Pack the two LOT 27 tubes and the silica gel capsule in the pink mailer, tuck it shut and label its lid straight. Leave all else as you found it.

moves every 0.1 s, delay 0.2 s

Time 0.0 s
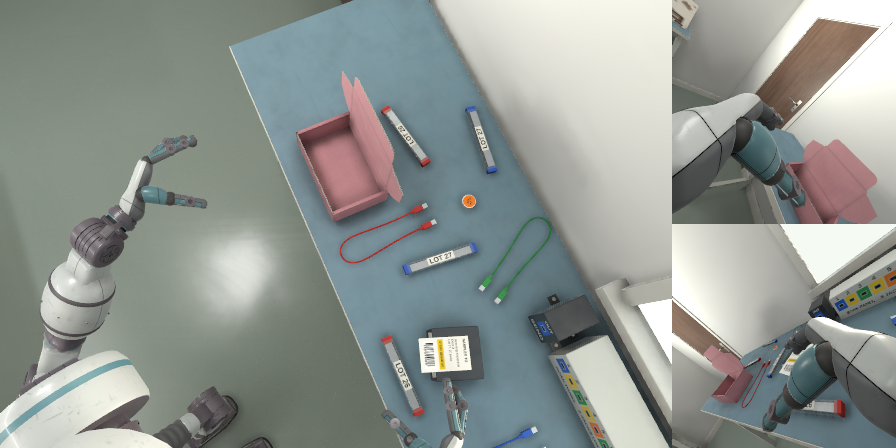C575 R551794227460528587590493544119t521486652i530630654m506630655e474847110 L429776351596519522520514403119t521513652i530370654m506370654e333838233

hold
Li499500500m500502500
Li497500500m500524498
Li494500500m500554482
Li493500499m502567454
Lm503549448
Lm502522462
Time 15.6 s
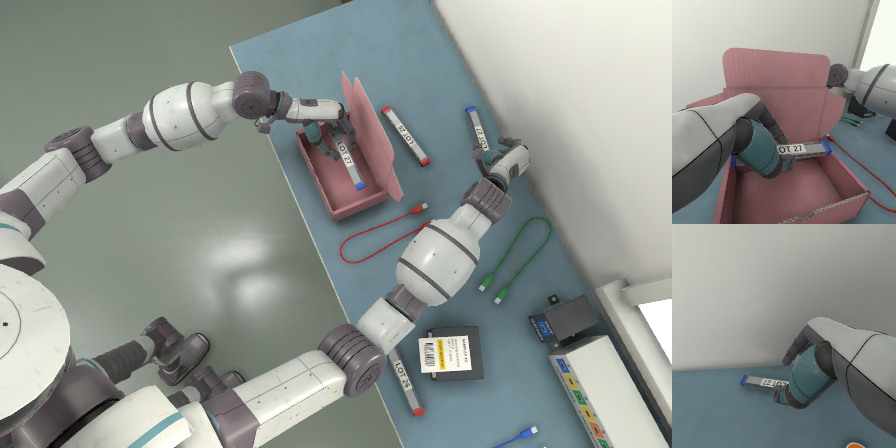C575 R607807380483571569597500524025t522526653i522590655m509554593e515781249 L513798374546575452412529462010t524463653i523422655m509444580e356794367

L500501501
R500501501 L500501501
R500501501 L500501500
hold
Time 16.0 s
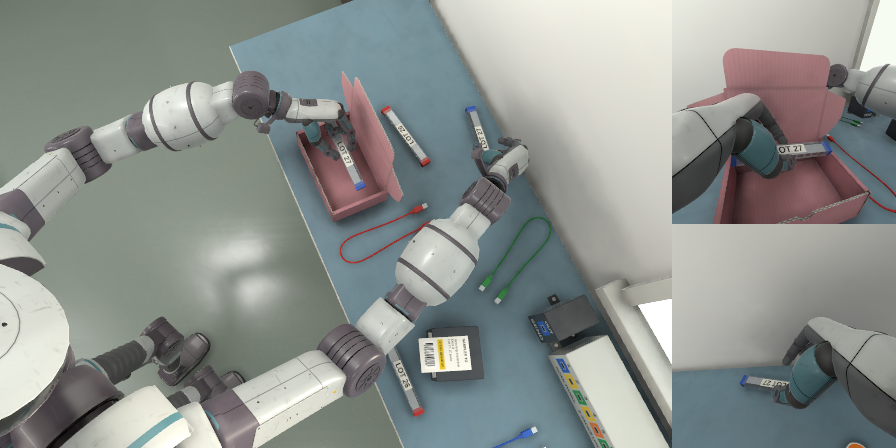C575 R606807380483571568597500524025t522526653i522590655m509554593e515781249 L513798374546575452412529462010t524463653i523422655m509444581e356794367

hold
hold
R501512511 L503516501
R501525521 L506532502
R501533526 L508542503t501495499
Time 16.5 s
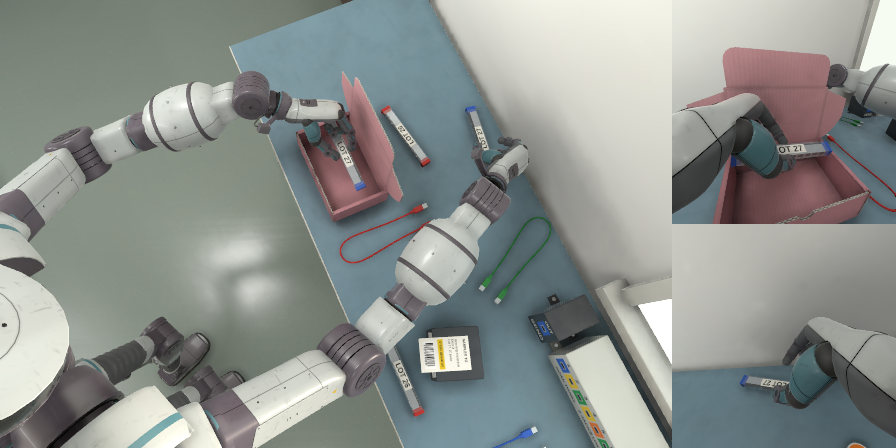C575 R606807380483571569597500524025t522526653i522590655m509554593e515781249 L513798374546575452412529462010t524463653i523422655m509444581e356794367

R502532522500500500500 L507537504
R500528516 L506532502t501494498i501505498
R498525510t500501500i500499500 L504527501t501493498i501507498m500500499
R499516504t500504500i500496500 L503520501t501492498i501508498m500500498
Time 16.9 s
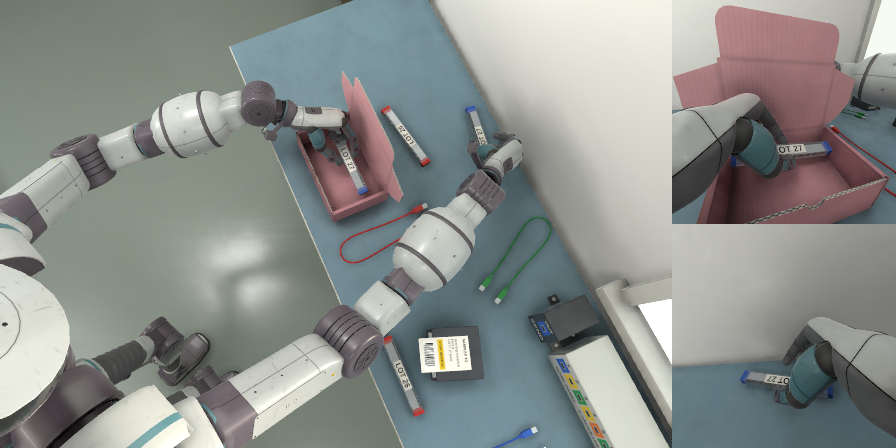C575 R607818389483571569597500524025t522526653i522590655m509554593e513776260 L516812375545575452412529462010t524463653i523422655m509444581e358797363

R500508501t500508500i501492500 L502514501t501493499i501506499m500500499
R500507500t499511500i501490500 L502508501t500498500i500502500
Rt498511500i501488500 Lt500501500i500499500m500500501
Rt498511500i501488500
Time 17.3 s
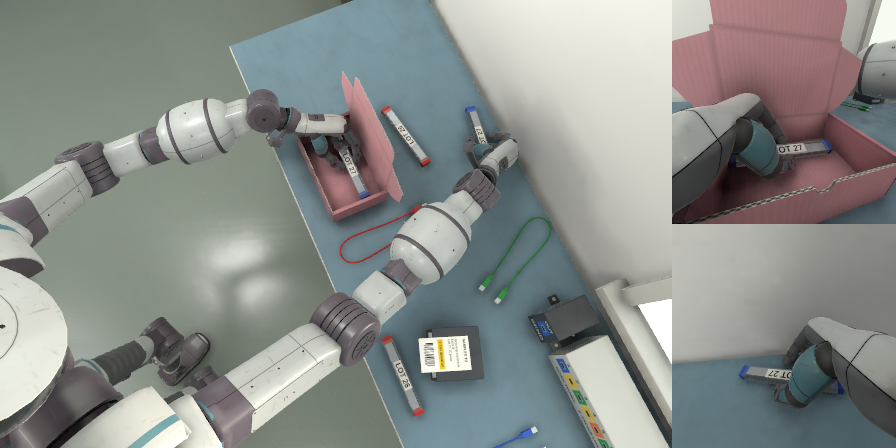C575 R607824391483570569597500524022t523528653i523588655m509554593e512773265 L517820375546575452412529462009t525463653i523422655m509444580e360800361

Rt497498500i500495500 L501500501t500501500i500499500m500500501
Rt497501499 Lt500502500
Rt497505498i500494498m500500499 Lt500502500i500499500
Rt498510497i501491497m500500496
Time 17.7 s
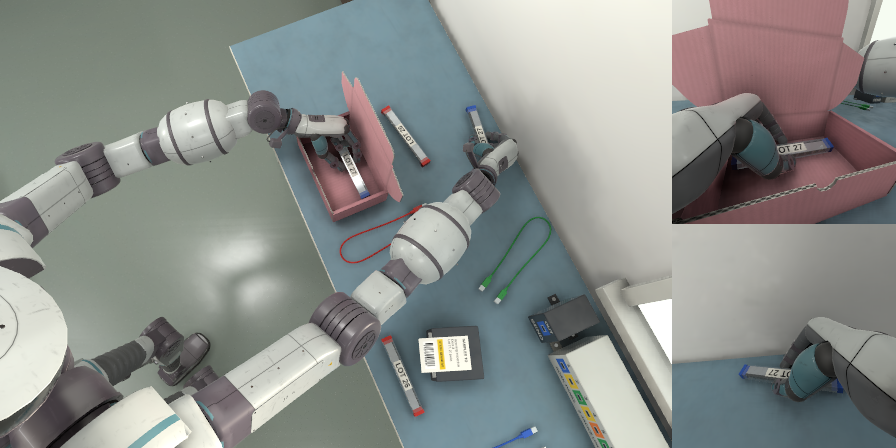C575 R607824391483570569597500524010t525536654i524578656m509554593e512773265 L517821376546575452412529462011t525464653i523420655m509444580e360800360

Rt498513496i501488496
Rt498513497m500500496 Lt500502500
Rm500500496
Rm500500496
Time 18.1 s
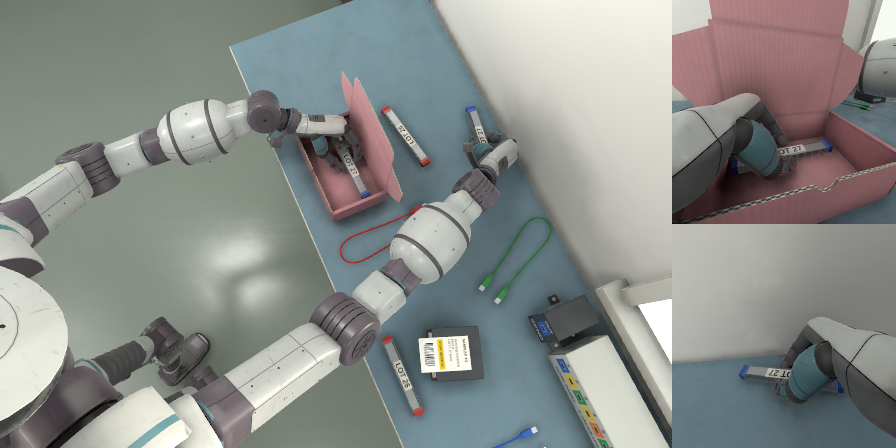C575 R607824392483570569597500524009t524536653i524577655m509554590e512773265 L517821376546575452412529462013t525465653i523419655m509444581e360800360

Lt499501500
Rm500500496
hold
Rm500500496
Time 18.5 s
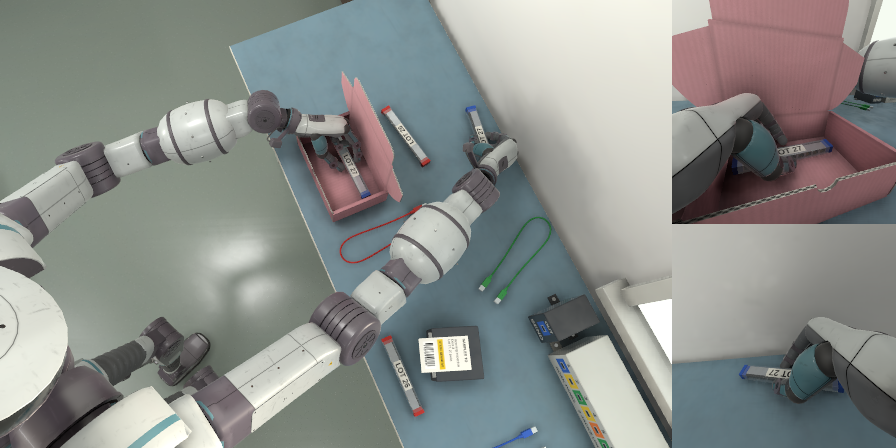C575 R607824392483570569597500524008t524537653i524577655m509554585e512773265 L517821376546575452412529462014t525466653i523419655m509444581e360800360

hold
Rm500501497 Lt499500500
L501501500
L502501500
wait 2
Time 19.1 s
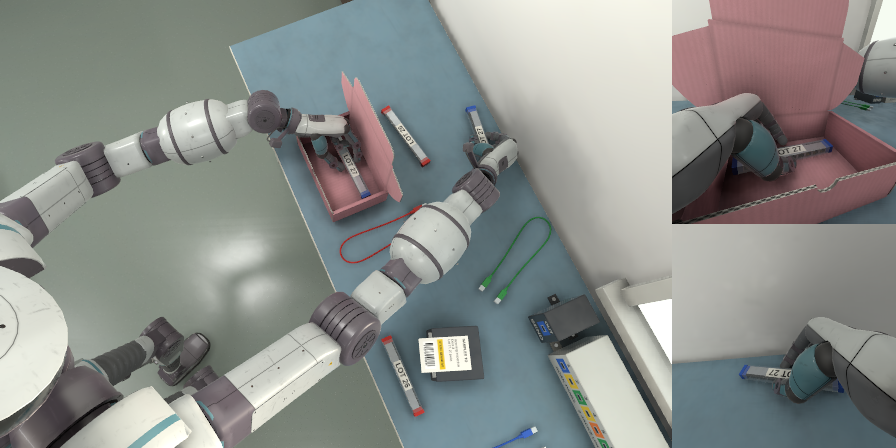C575 R607824392483570569597500524009t524537653i524577655m509555580e512773265 L517821376546575452412529462014t524466653i523419655m509444581e360800360

hold
R500488498 L497484502t500502500i500498499
R498469496 L494467505
R493449496 L490451510t499502500i499497500m500500502
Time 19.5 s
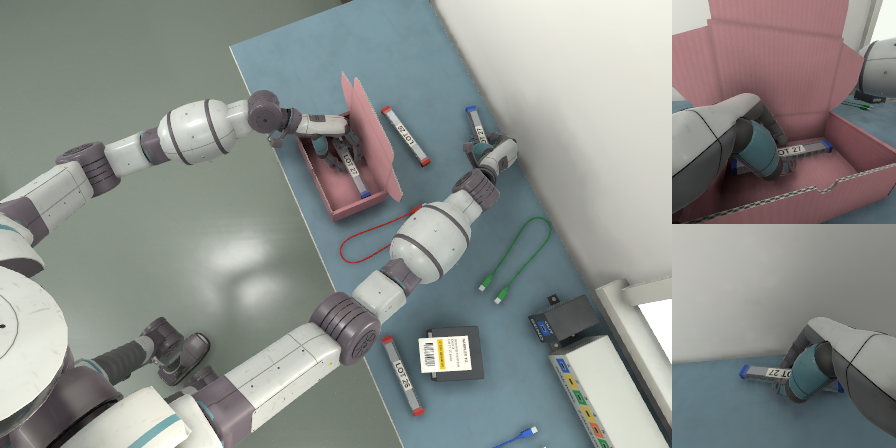C575 R607824392483570569597500524009t524537653i524577655m509555579e512773265 L518821375546575452412529462014t524466653i523419655m509444581e360800360

R483443496499499500500e505509479 L486449512m500501507
R473443497499498500500t502511497m500501499 L480452518t498500500m500501509
R465443498 L474459525500500500500t498500500m500501508
R461445498499498501500 L468469533m500501504
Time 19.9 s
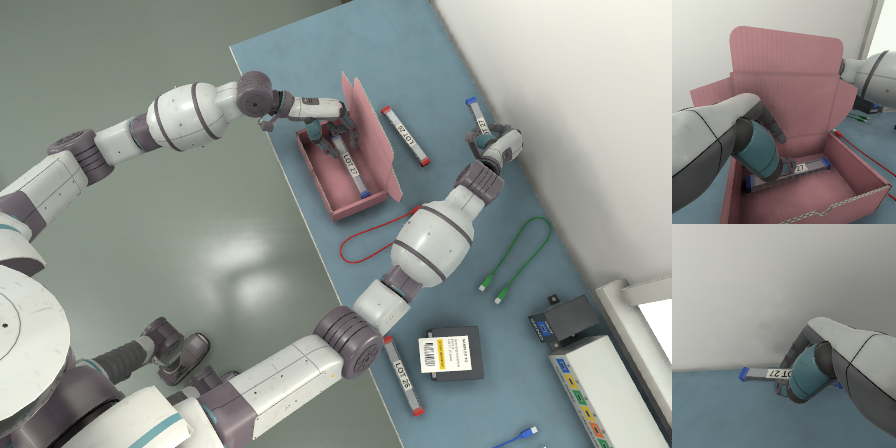C575 R603805390483571568597500524009t522537653i524577655m509555579e513777258 L513802379546575452412529462017t523468653i523416655m509445585e357795366

R459444498499498501500 L464478537m500500503
R459443499499497501500 L462482538
R458444499499497501500e504497499 L461484538
R459444499498498501500 L461484539
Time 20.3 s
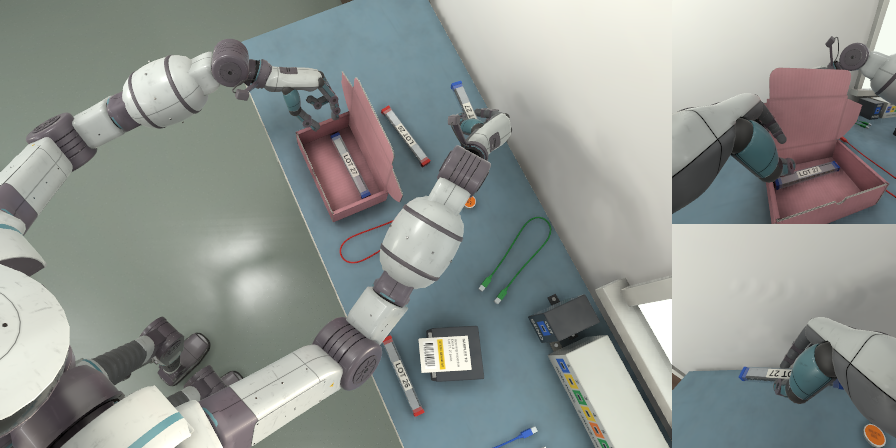C575 R587782389482572567597500526009t522537653i524577655m509556578e513782253 L500790393546575453413529461017t522468653i523416655m509446591e349788372

R459444498498498501500 L461485539
R459443499 L462484539
R457444498499497501500 L464485536
R454448496498497501500e504487511 L476490524
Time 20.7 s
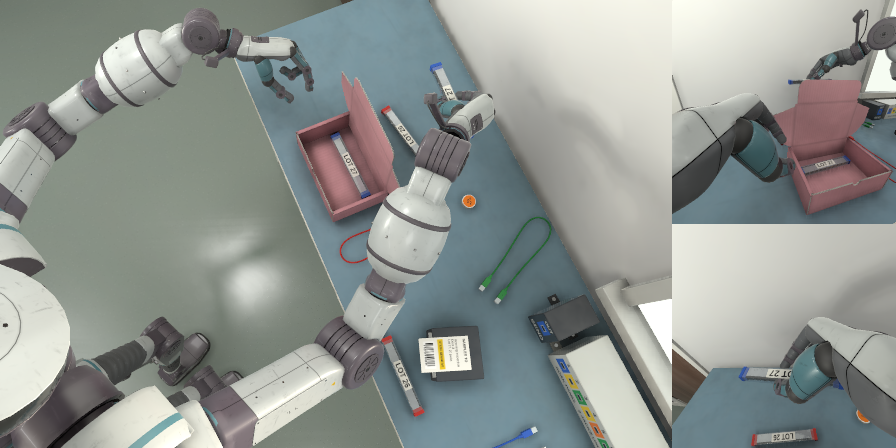C575 R571760388480573566596501528009t522537653i524577655m509556578e513780253 L484784408546575453413530462017t522468653i523416655m509446592e338782376

R450452492498497501500t503511498e503489509
R446462487498497501500e500496506
R441472483e496503504
R438483479498497501500 L501500500
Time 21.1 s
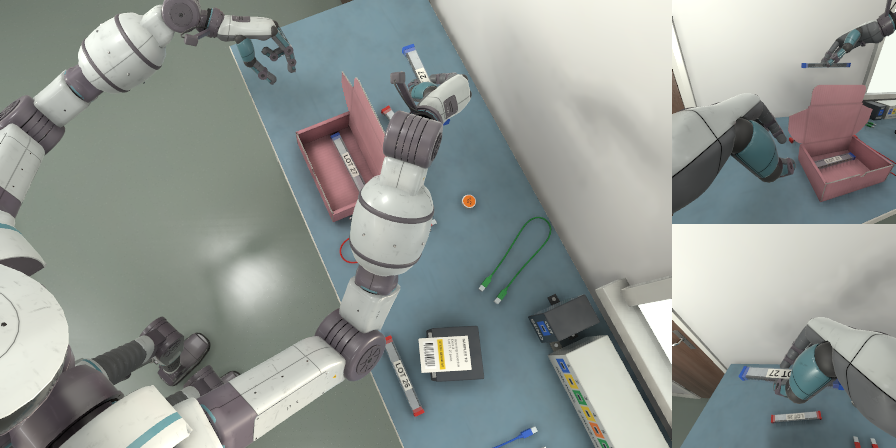C575 R552740385479574564595502530010t523537653i524577655m509556578e514776257 L476780416546575452412530462017t522468653i523416655m509446592e333779378

R435491476
R435499475498497501500
R437505475498497501500e496511489
R444520477497497501500e502511478
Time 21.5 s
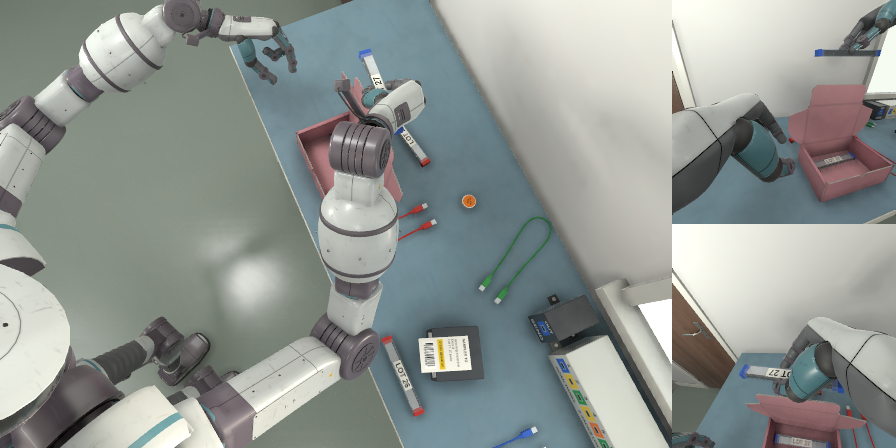C575 R527734376477574563595502532010t524537653i524577655m509556578e512780257 L476780416546575452412529462017t522468653i523416655m509446592e334779378

R454536479497497501500e497519472
R472556487497497501500e488531468
R489564496498497501500e485533465
R504570502498497501500e484531464
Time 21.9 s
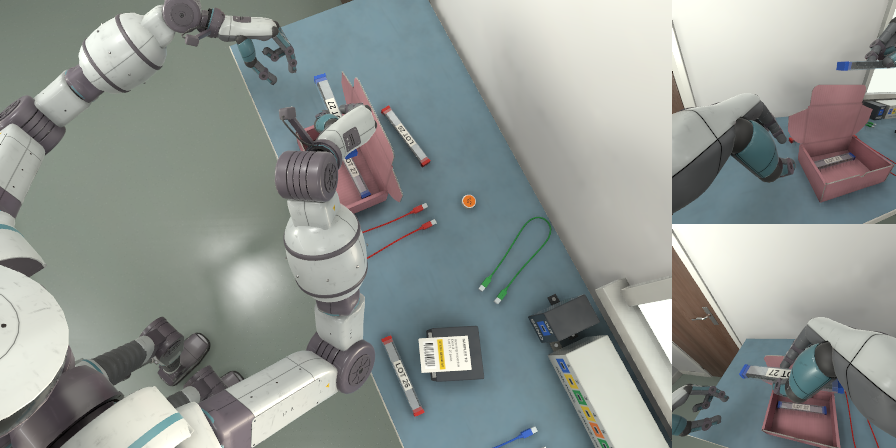C575 R506744367475576560594503534010t524537653i524577655m509556578e510786250 L477780416546575452412529462017t522468653i523416655m509446592e334779378

R510569504t501508498i501492498e477531469
R513569504499498501500t501509498i501491498
R512569504499498501500t501510497i502490497
R512569504t501511497i502488497
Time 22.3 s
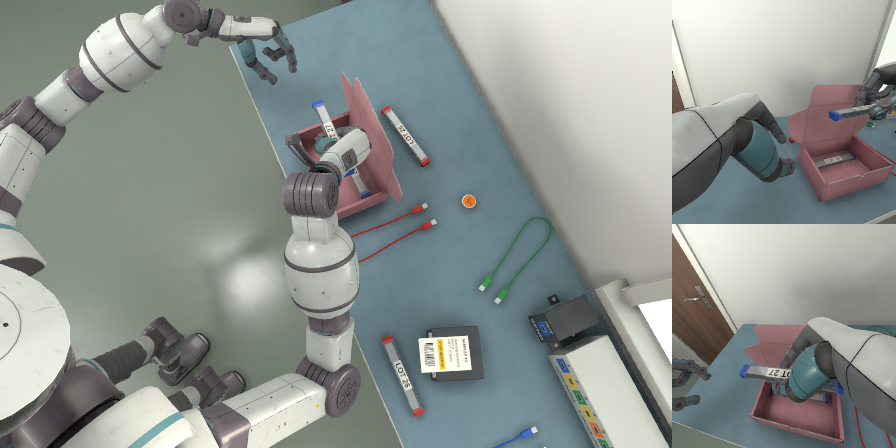C575 R507771368473577558593505537010t524537653i523577655m509556578e503799237 L477780416546575452412529462017t522468653i523416655m509446592e334779378

R511565504499499500500e487514476
R508542502
R504516501
hold
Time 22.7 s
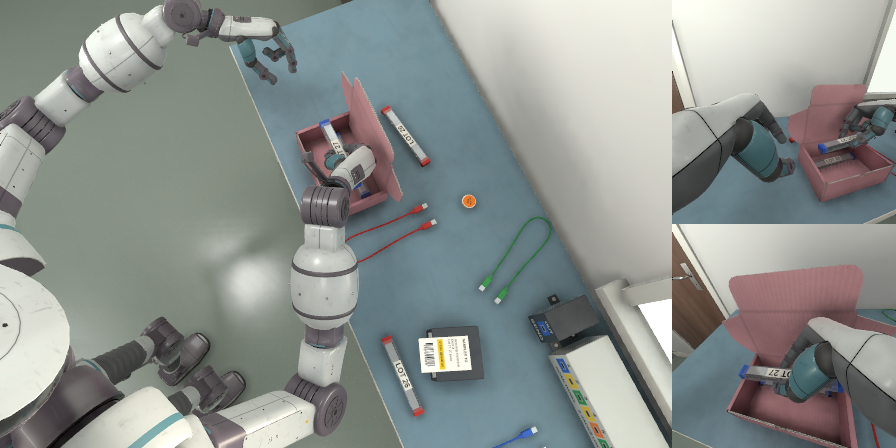C575 R512797370471578556592506539010t524537653i524577655m509556578e495807227 L477780416546575452412529462017t522468653i523416655m509446592e334779378

Rt501508498i501492498
Rt500504499i500495499
Rm500499502
hold
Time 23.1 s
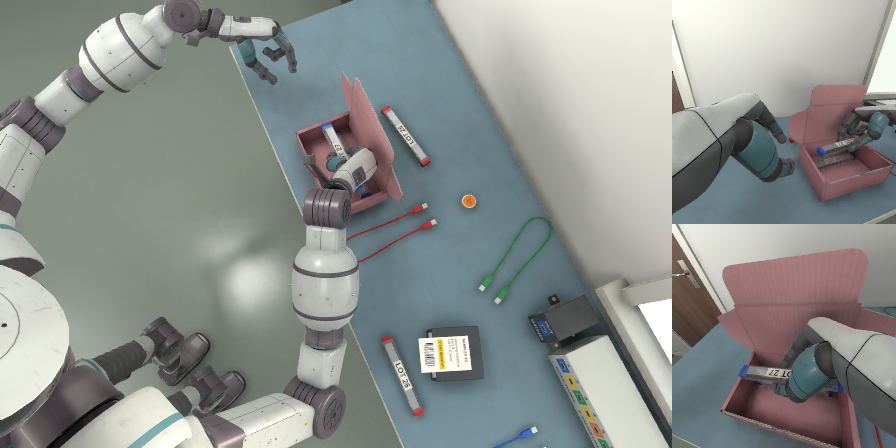C575 R512798370471578556592506539010t524537653i524577655m509556578e495808225 L476780416546575452412529462017t522468653i523416655m509446592e334779378

R501499499m500499502 L499499499
hold
hold
hold
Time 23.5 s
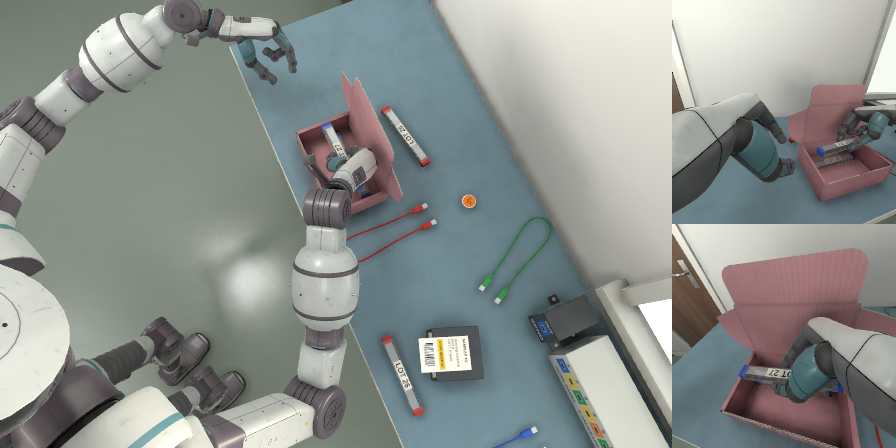C575 R513798370471578556592506539010t524536653i523577655m509555580e495808225 L476780416546575452412529462017t522468653i523416655m509446592e334779378

hold
R497517498500501500500
R494533497
R492543496500502500500t501505499i501494498m500500501
R495537498e486511487
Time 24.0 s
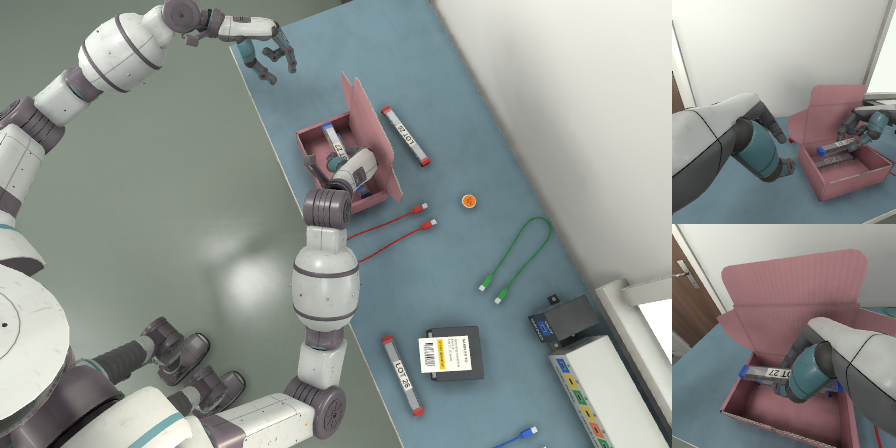C575 R513800370471578556592506539010t524536653i523577655m509555580e494808224 L476780416546575452412529462017t522468653i523416655m509446592e333779378

R496534498e489508489
R497530499t500507498i501493498e492506491
R500522500t500508498i501492498m500501499
R501516500t500507498i501493498
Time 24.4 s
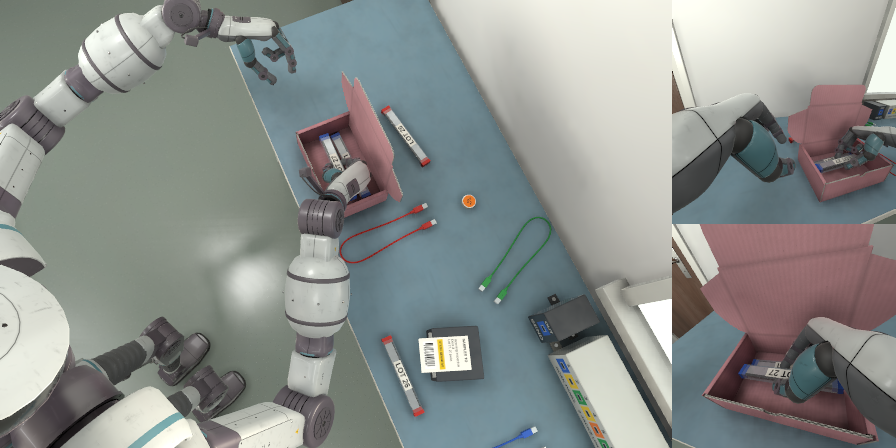C575 R510816368472578557593506537010t524536653i523577655m509555581e488813219 L476780416546575452412529462017t522468653i523416655m509446592e333779378

R502507500t500502500i500498500m500500499
Rt500499500i500501500m500499501
hold
Rt501499500i500501500
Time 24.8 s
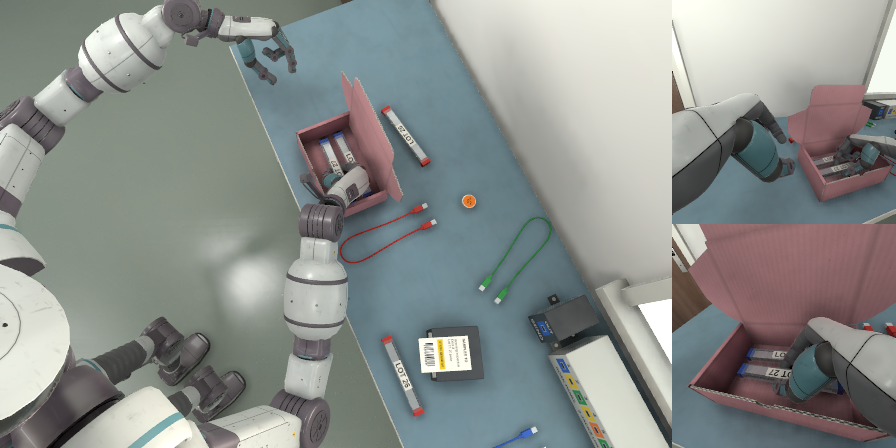C575 R510822369472578557593506537010t524536653i523577655m509556580e486814217 L476780416546575452412529462017t522468653i523416655m509446592e333779378

Rt501499500i500501500
Rt501497500i500503500
Ri499504500
Rt500499500
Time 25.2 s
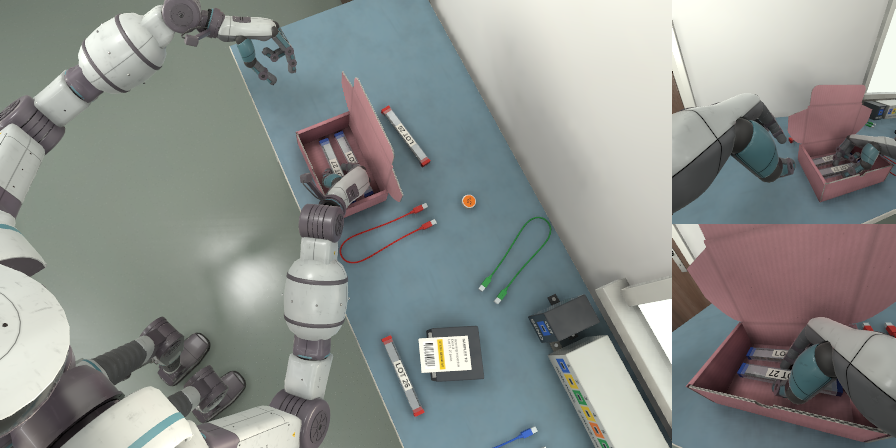C575 R510822369473578557593506537012t524534653i523578655m509555581e486814217 L476780416546575452412529462017t522468653i523416655m509446592e333779378

Rt500501500
hold
hold
R502483498t500499500i500503499
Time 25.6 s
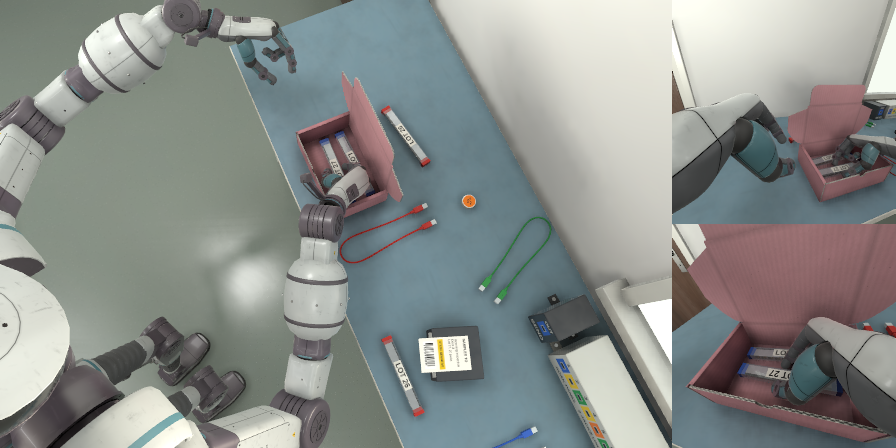C575 R510822369473578557593506537015t525533653i523582655m509555581e486814217 L476780416546575452412529462017t522468653i523416655m509446592e333779378

R505466496
R509451491t499499500m500500503e519488504
R510452485t498498500i500502501m500500507e521487499
R511457471500501500500t497495500i499505501m500500508e518490486
R509468457500502500500t498492500i499508500m500500507e511495469
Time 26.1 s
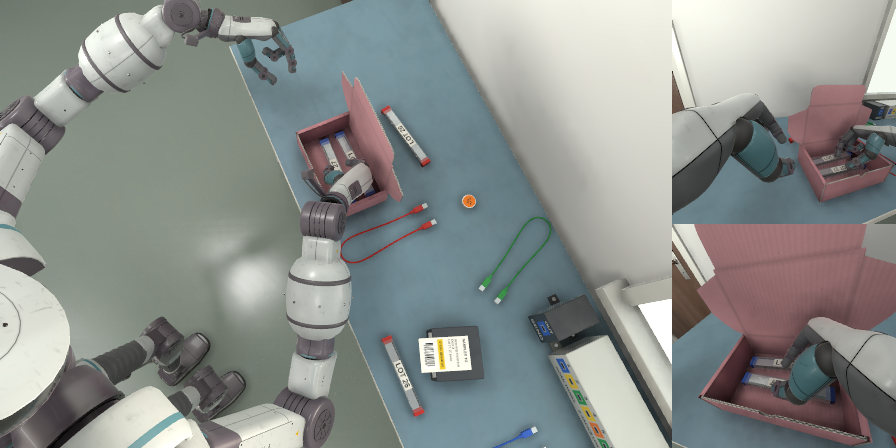C575 R512811367473577557593506537017t524532653i523584654m509555582e490812218 L476780416546575452412529462017t522468653i523416655m509446592e333779378

R508485443501504500500t499489500i499510500m500499504e504500450
R506497436502505500500m500500503e497501438
R507507433502505500500t499495500
R511507435502505500500
